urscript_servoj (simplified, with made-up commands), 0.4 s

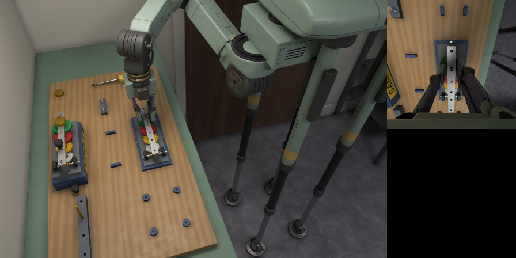R joints 80 110 -71 132 -62 90 149, 544 -42 90, -1 0 -100, -100 4 0, 24. Torso joints 618. Base. Camera 634 658 791, -22 -63 -74, -95 33 1
servoj([1.3891, 1.9181, -1.2355, 2.3106, -1.0894, 1.5736, 2.5947])
rq_move(205)
set_torso([0.618])
set_base([0.000, 0.000, 0.0000])

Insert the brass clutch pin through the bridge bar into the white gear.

servoj([1.3728, 1.9568, -1.1679, 2.2509, -1.0188, 1.6194, 2.5856])
rq_move(206)
set_base([0.000, 0.000, 0.0001])
